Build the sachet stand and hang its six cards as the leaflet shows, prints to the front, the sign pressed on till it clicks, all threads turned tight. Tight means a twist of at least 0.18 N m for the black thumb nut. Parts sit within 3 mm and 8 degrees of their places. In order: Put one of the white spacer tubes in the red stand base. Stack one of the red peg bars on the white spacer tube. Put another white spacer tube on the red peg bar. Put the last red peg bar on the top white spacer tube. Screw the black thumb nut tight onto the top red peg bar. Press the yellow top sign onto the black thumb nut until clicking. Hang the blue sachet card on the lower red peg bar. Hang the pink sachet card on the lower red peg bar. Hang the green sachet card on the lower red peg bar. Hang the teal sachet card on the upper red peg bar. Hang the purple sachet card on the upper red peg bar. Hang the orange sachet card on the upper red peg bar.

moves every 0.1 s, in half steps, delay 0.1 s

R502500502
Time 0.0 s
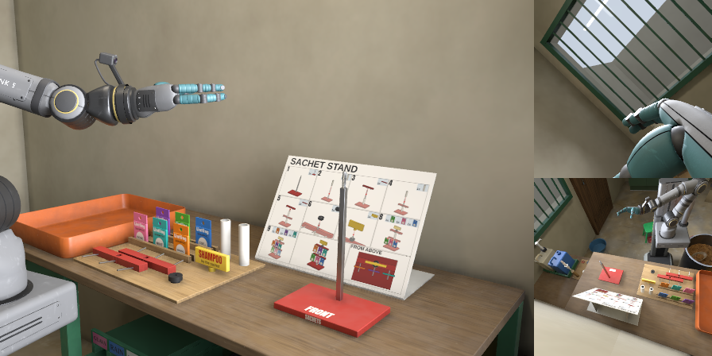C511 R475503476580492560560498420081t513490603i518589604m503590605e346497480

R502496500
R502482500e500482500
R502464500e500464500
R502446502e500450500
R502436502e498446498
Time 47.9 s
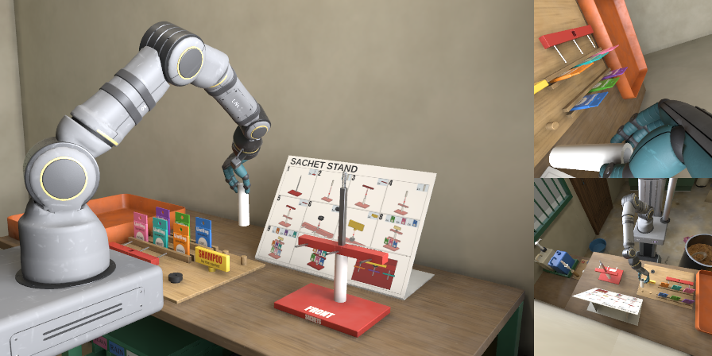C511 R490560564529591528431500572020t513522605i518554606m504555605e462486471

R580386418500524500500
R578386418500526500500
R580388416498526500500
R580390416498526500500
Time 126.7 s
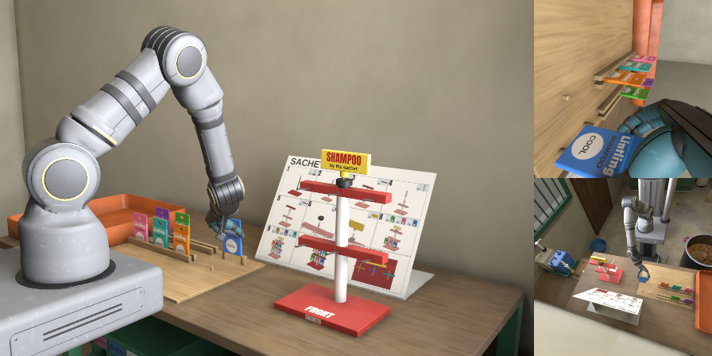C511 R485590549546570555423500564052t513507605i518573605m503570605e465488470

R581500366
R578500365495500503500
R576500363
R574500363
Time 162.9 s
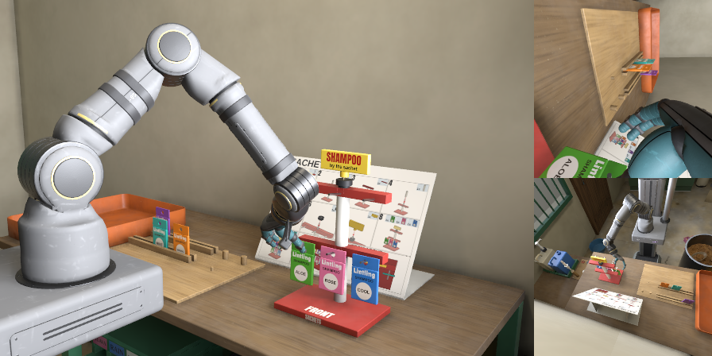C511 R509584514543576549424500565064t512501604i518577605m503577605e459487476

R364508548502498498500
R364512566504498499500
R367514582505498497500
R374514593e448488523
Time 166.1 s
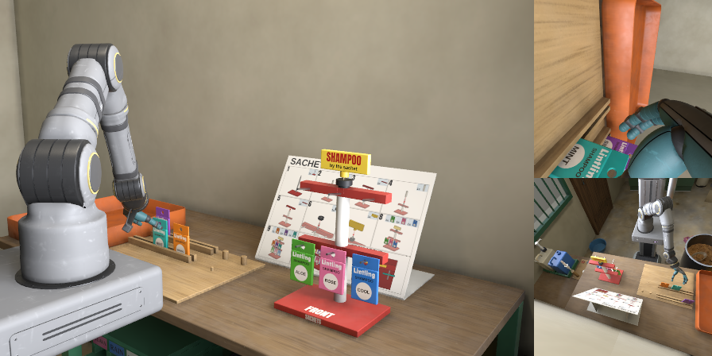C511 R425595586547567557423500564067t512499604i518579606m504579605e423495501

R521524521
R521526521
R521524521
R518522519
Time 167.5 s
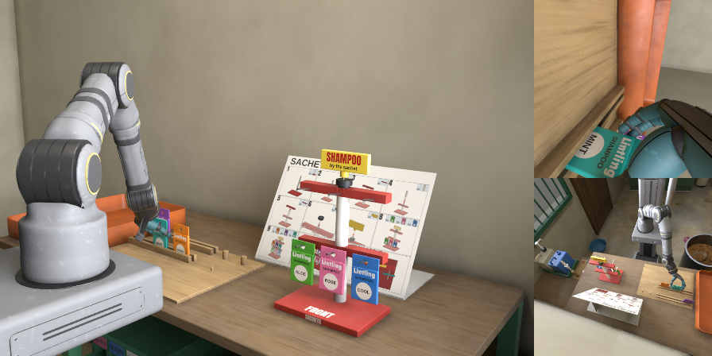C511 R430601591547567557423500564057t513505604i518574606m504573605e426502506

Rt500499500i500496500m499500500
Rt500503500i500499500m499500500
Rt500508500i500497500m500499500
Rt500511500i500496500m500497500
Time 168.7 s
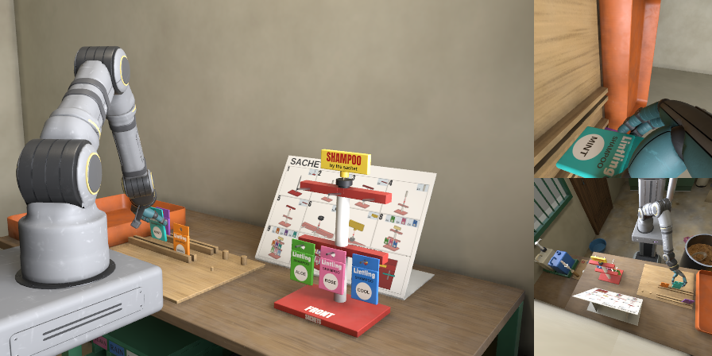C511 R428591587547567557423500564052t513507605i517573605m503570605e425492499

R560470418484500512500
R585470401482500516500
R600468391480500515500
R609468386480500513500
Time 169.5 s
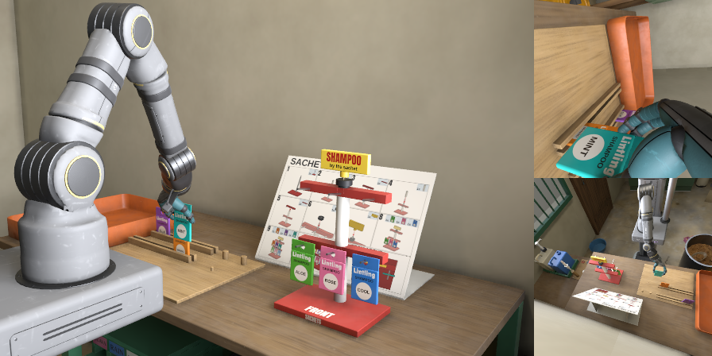C511 R456581554537582544423501563052t513507605i517573605m503570605e442477475

R615470385489500509500
R615470385491500507500
R615468385493500505500
R617468387
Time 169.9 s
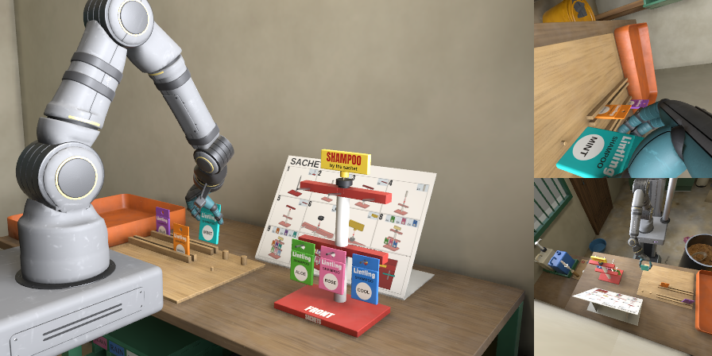C511 R475576535533586539422501563052t513507605i517573605m503570605e443475467

R617468387
R617470387
R617470389502500498500
R618470391505500497500
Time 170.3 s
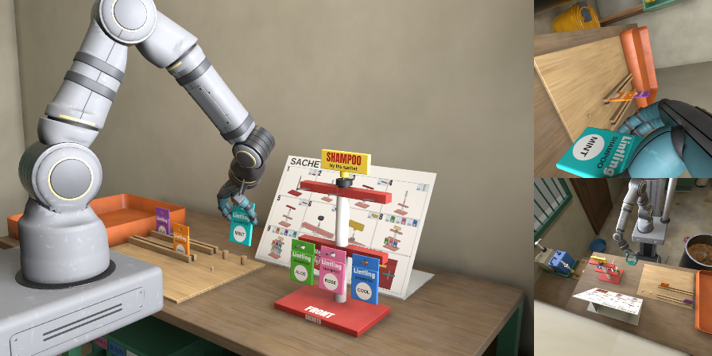C511 R494570516532586539422501563052t513507605i517573605m503570605e448476463

R623470398507498495500
R627470403507498493500
R630470409509500491500
R633470416512500490500
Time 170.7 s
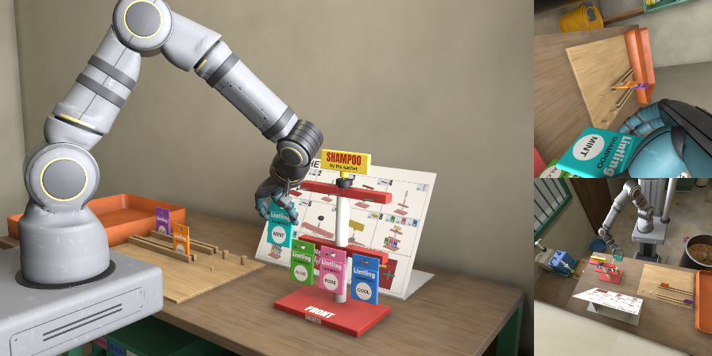C511 R515565499534584542422501562052t513507605i517573605m503570605e459481461

R627472427514500490500
R618476440514500490500
R595482455511500491500t500508500i500493500m501500500
R571486470509502493500
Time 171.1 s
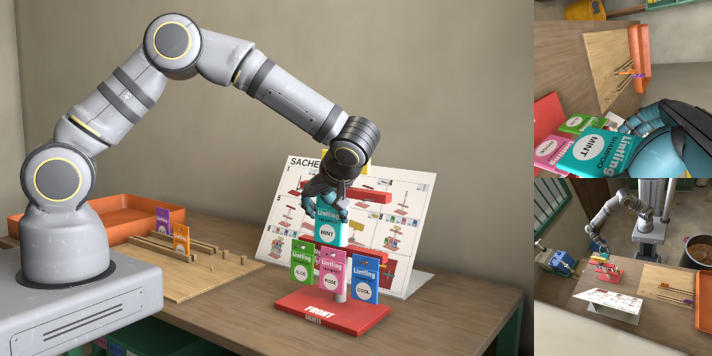C511 R537560488538579549422500562052t513507605i517573605m503570605e471491457

R545490482507502495500
R523494491
hold
R502498500500500498500
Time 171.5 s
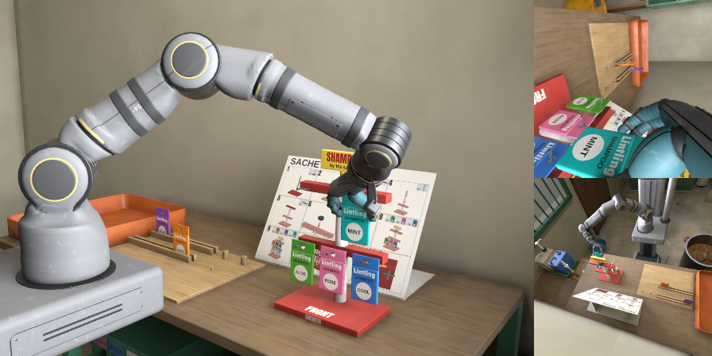C511 R544559485540576551422500562052t512507605i518573605m504570605e475494455

hold
hold
R503500506498502500500
R507500511494504501500
R510500514494506503500
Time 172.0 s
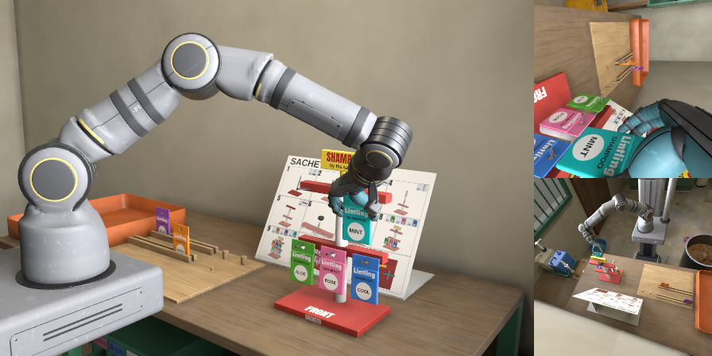C511 R545559485541576551422500563052t512507605i518573605m504570605e475494456

R510500514494506503500
R512500518496504501500
R515502520
R517502523
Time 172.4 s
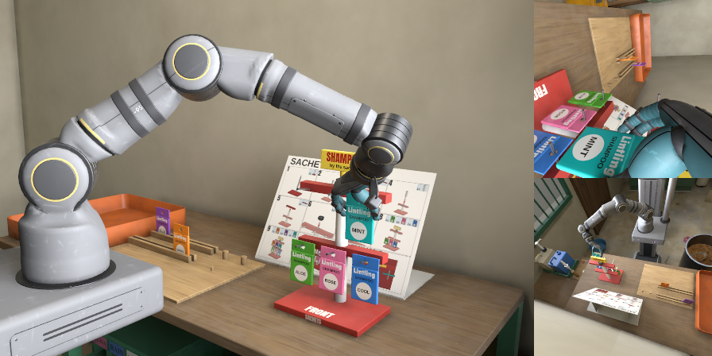C511 R546559487542578547424502565052t512507605i518573605m504570605e475495457

R519504525
R521504525
R519504525
R515506520
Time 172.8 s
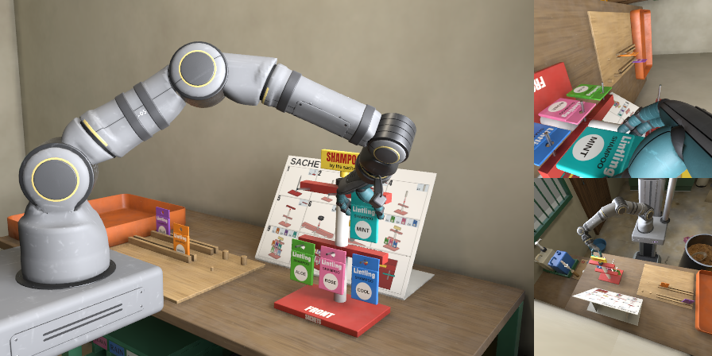C511 R550560491542578546424502565052t512507605i518573605m504570605e477499459

R510506514t502508499m499499499
hold
hold
hold
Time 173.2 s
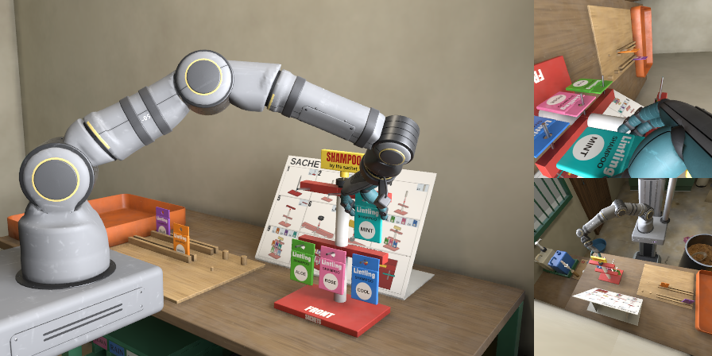C511 R551561494542578546424502565052t513507604i518573605m503570605e478500459

R500500502
hold
hold
R500500500
hold
R498500500t500508500
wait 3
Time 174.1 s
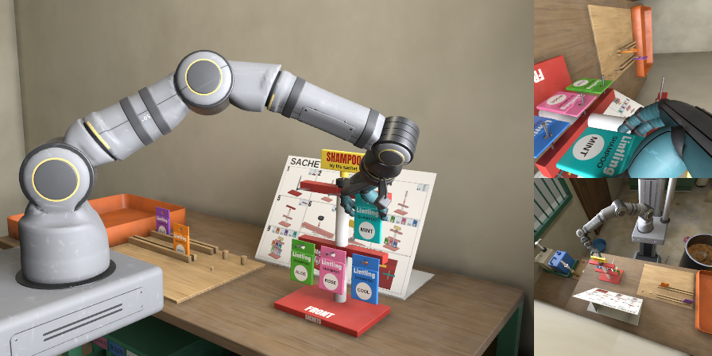C511 R551561494542578547424502565052t513507604i518573605m503570605e478500459

Rt500506500i500495500
Rt500502500i500498500
Rt500499500i500501500m500501500
Rt500499500i500501500m500502500
Rt500498500i500502500m500503500
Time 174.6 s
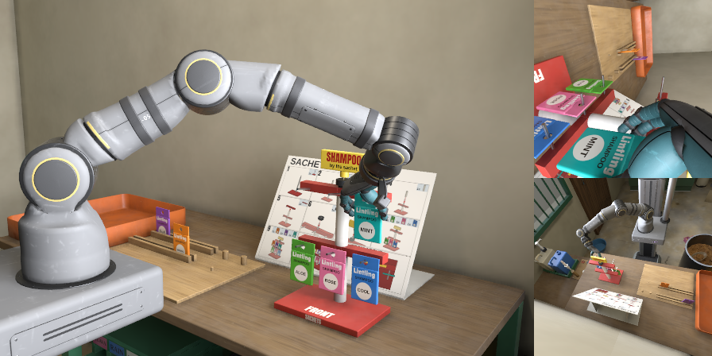C511 R551561494542578547424502565054t513506604i518575605m503570605e478500459

Rt500497500i500502500m500503500
Rt500495500i500504500m500506500
Rt500496500i500503500
Rt500498500i500501500m501504501
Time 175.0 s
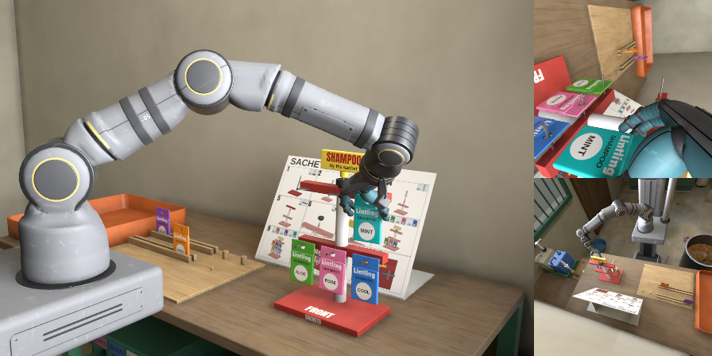C511 R551561494542578547424502565063t513502604i518578605m503576605e478500459

hold
hold
R500500502
hold
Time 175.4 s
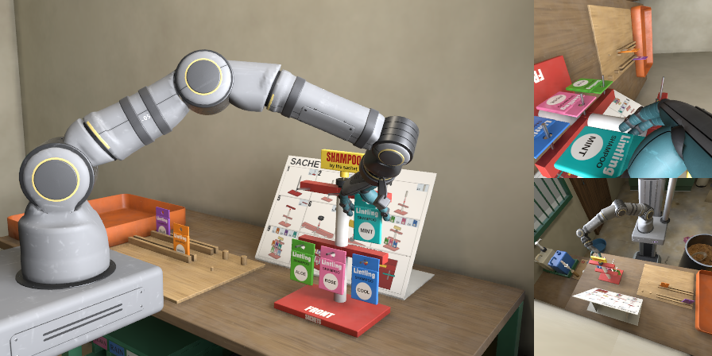C511 R551561494542578547424502565064t513501604i518578605m504578605e478500459

hold
hold
R489484492
R478468485
R466450481498500502500
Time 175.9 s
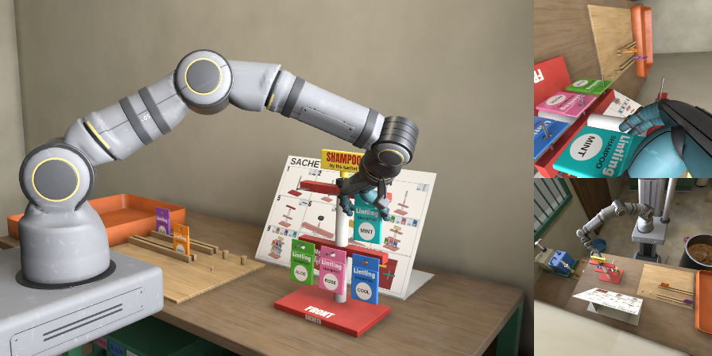C511 R550560493542578546424502565064t513501604i518578605m504578605e477498459

R459440488495500503500
R451430515493500507500
R441424548488500510500
R426426580486498514500
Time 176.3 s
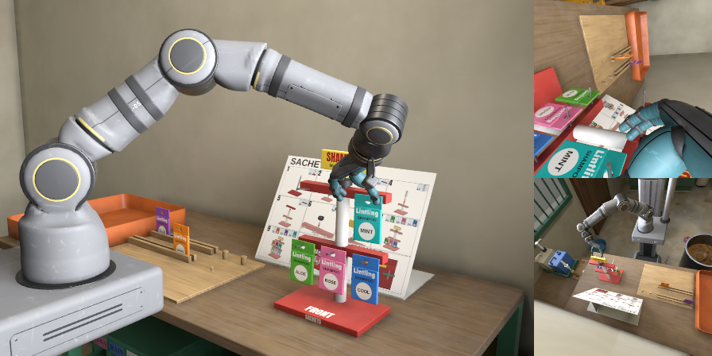C511 R543550493540580544424502565064t513501604i518578605m504578605e469489460

R413436601484498514500
R402458611488498510500
R393482616491500509500
R389500618
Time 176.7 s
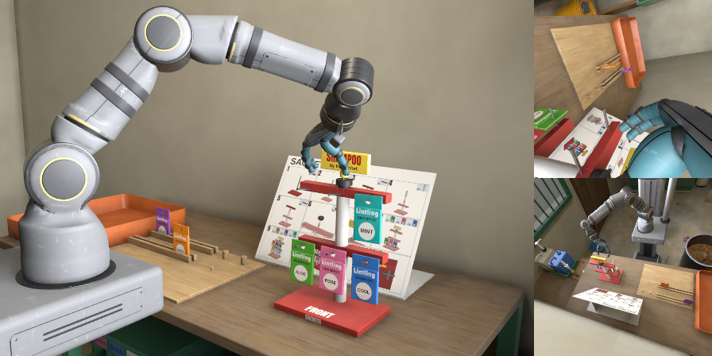C511 R528540509534586538424502565064t513501604i518578605m504578605e457481465

R387510617495500505500
R387516615497498504500
R387520615
R387526613
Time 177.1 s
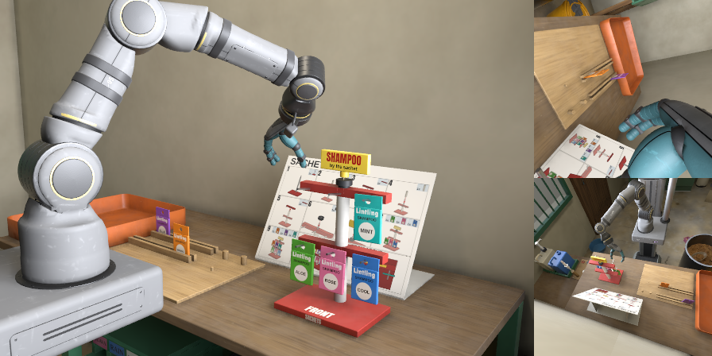C511 R509542529532588535424502565064t513501604i518578605m504578605e446476467

R387532611502498500500
R388538609504500499500
R390544608507500495500
R390548608509500495500
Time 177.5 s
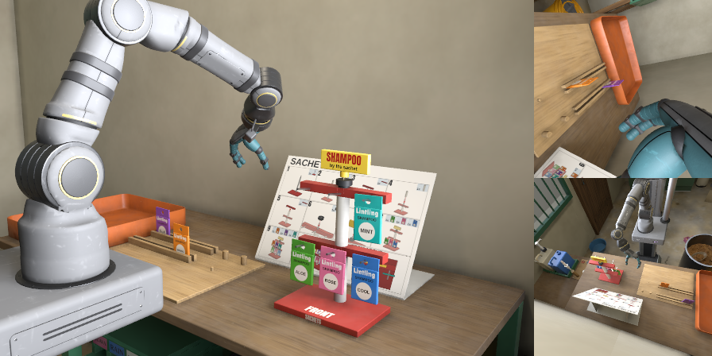C511 R490547548532587537423501564064t513501604i518578605m504578605e441475470

R390552608509498493500e492508529
R390554606511498493500
R390558604511500491500
R391560602511500491500
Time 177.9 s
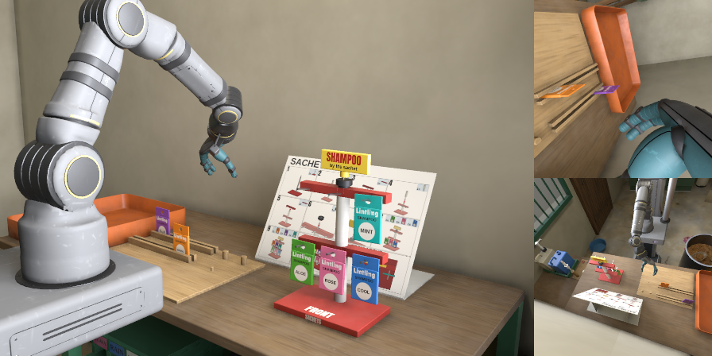C511 R471556566535584541423501564064t513501604i518578605m504578605e439477476

R393564602511500491500
R395568600511500491500
R395572600513498492500
R395576598513498492500
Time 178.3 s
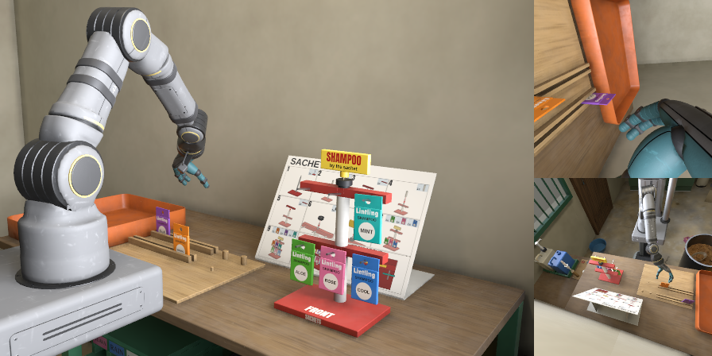C511 R452567583540579546423501564064t513501604i518578605m504578605e439484487

R398580595514500490500
R400582593512500490500
R404582594514500488500
R413574587514500490500
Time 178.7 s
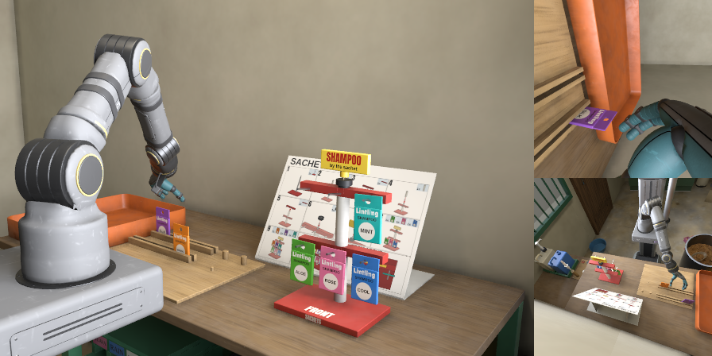C511 R435581599543574551423501564064t513501604i518578605m504578605e430496501

R423564576514500490500
R442546556511500491500
R460532541509498493500
R479516523
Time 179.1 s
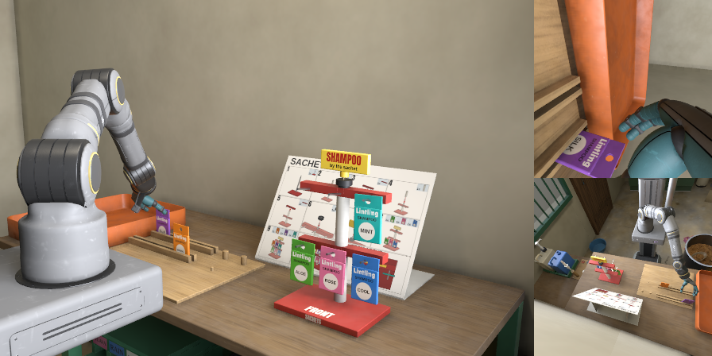C511 R422592611547569555423501564064t513501604i518578605m504578605e417509509

hold
R499500504
R502498500502500500500
R502498500
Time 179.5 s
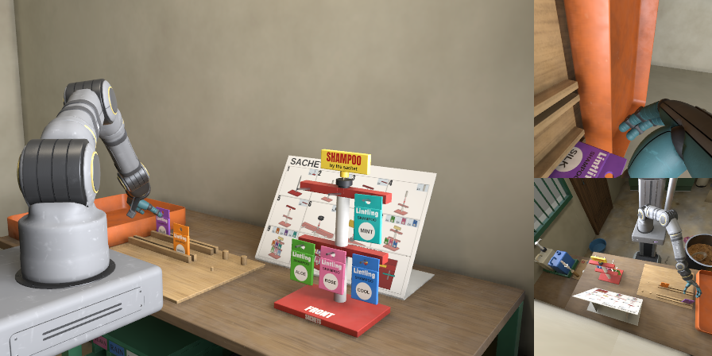C511 R420593613547567557423501563064t513501604i518578605m504578605e416511510

hold
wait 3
R504498499
hold
hold
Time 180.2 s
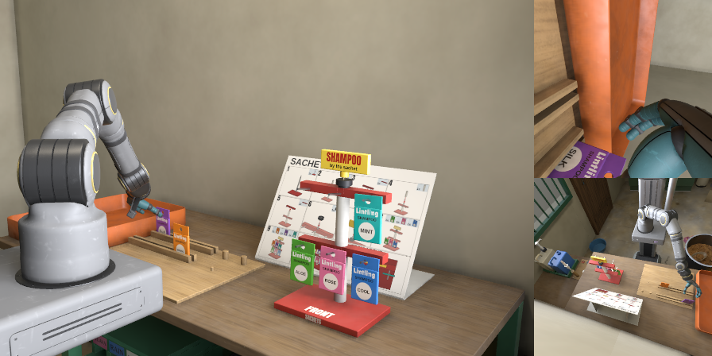C511 R420593613547567557423501563064t513501604i518578605m504578605e416511510

hold
R509504505t500498500i500502500m500502500
R515512510
R520518517
R520520519
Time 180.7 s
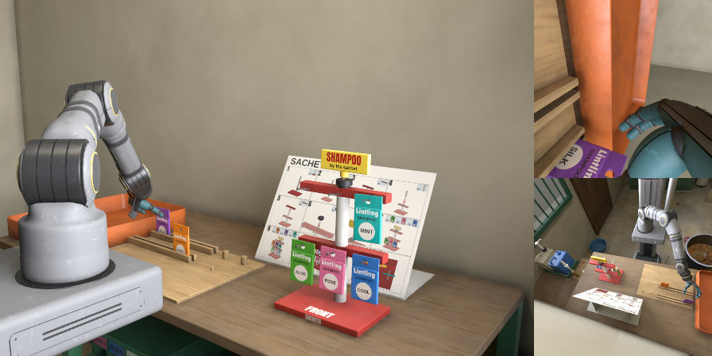C511 R421595614547567557423501563067t513499604i518580605m504579606e418514511

R520522519502500502500
R522524519
R520524519
R520522519
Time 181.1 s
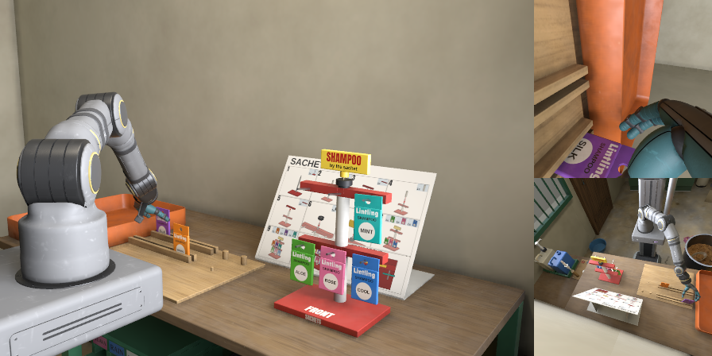C511 R424599618547567557423500564068t513499604i518580605m504580605e422520513

R512514512
hold
R504500501
hold
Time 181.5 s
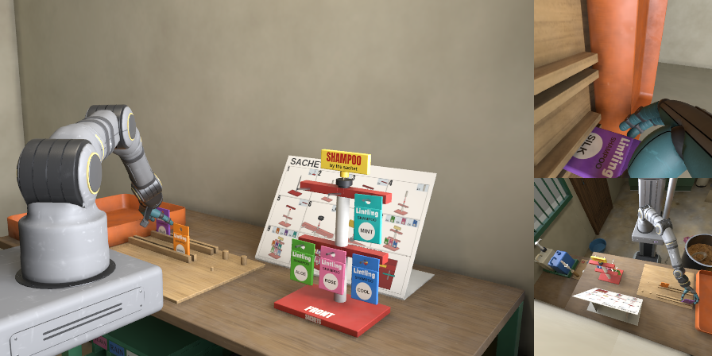C511 R426601620547567558423499564068t513499604i518580605m504580605e424523513

hold
R502500500t500506500i499495500m500495500
hold
Rt500506500i500495500m500495500
Rt500505500i500495500m500495500
Rt500505500i500495500m500495500
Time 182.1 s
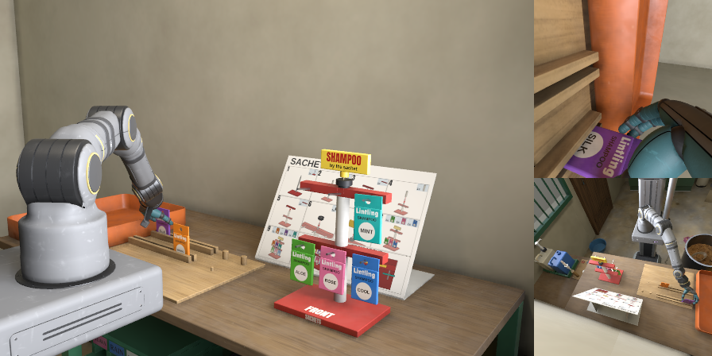C511 R426601620547567558423499564057t513505604i518575605m504574606e424524513

Rt499500500i500501500m500495500
Ri500501500m500498500
Rt500505500i500497500m500500499
Rt501510500i500493500m500499499
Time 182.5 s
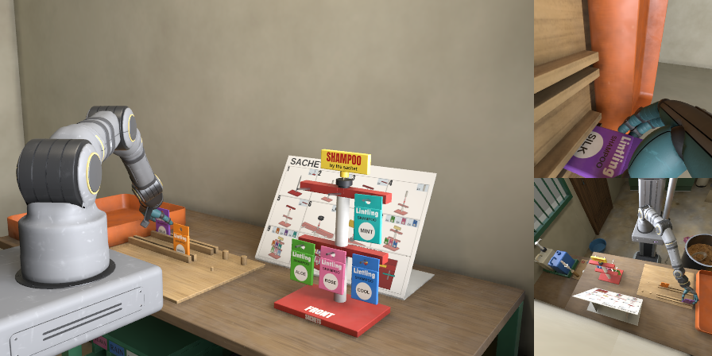C511 R426601620547567558423499564054t513506604i518573605m504571605e424524513

Rt501510500i500494500
R502490500i500494500m500497500
R502472500
R499456496t500509500
R492446487
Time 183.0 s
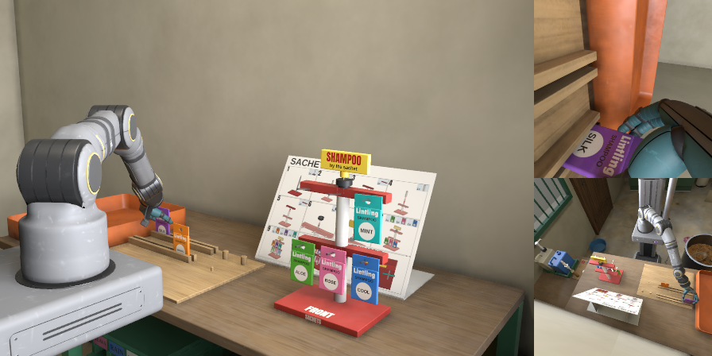C511 R426599621547567557423499564052t513507605i518573605m503570605e425521513

R487448476
R485452464
R501456448
R532454432498502500500
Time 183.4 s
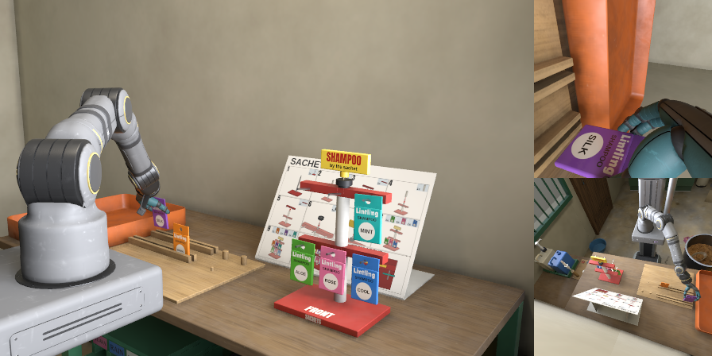C511 R424591616547567558423499563051t512508605i518574605m503569605e421510510

R563450414498502502500e517410454
R587446399496500501500e536406443
R598448389
R604452381495500503500
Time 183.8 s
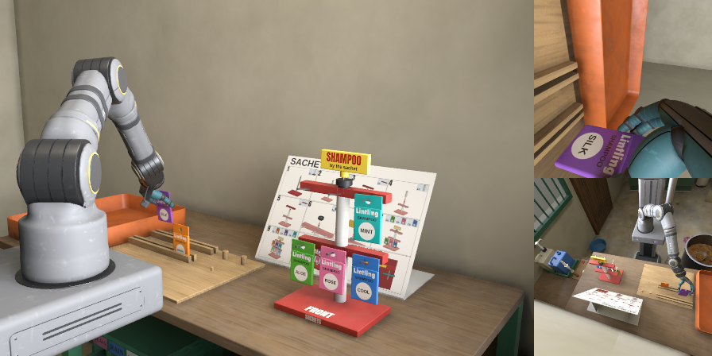C511 R434582602547568557423500564051t512508605i518574605m503569605e425495501

R604458377
R604464375
R605470373498500502500
R605472371495500503500
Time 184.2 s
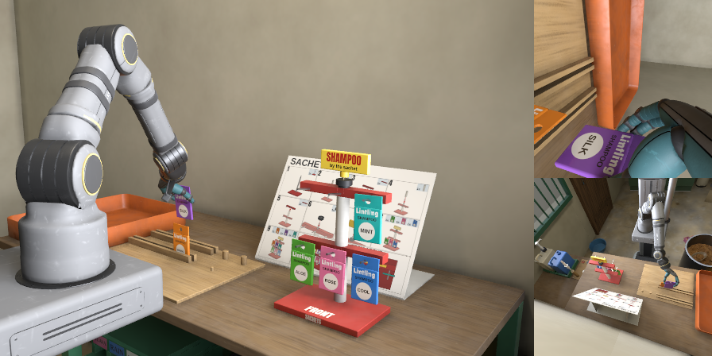C511 R452575582546569556423499564051t512508605i518574605m503569605e433483488

R605474371
R603474371495498503500t502508500i499492500m501500500
R603476371
R603478369496498501500
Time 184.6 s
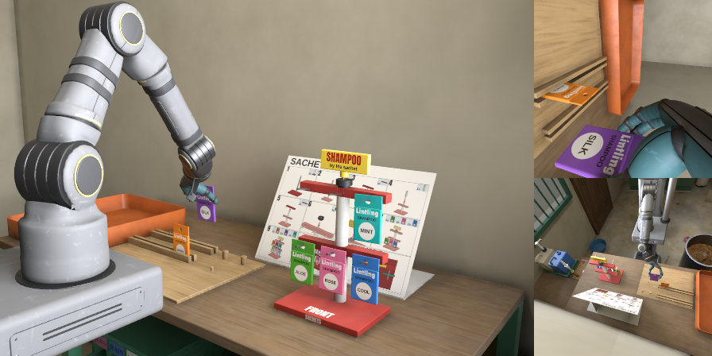C511 R469571561544570555422499563051t513507605i518574605m504569605e438477477

R603478369496500501500
R601478369495500503500
R601480369
R600480367
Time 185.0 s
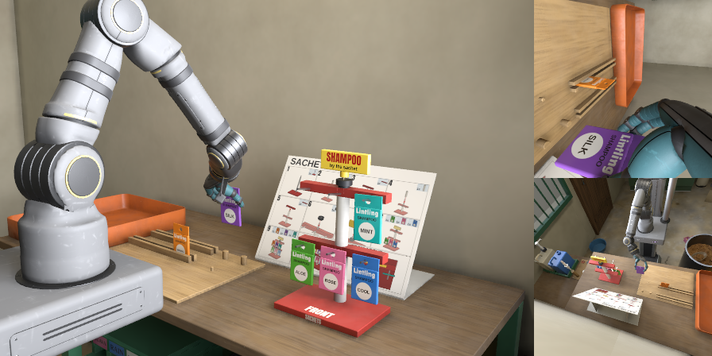C511 R486567539543572554422499563051t514507605i518574605m504569605e442475469

R602480367496500501500
R601480369
R606478376495500503500e549520499
R613478383495500503500
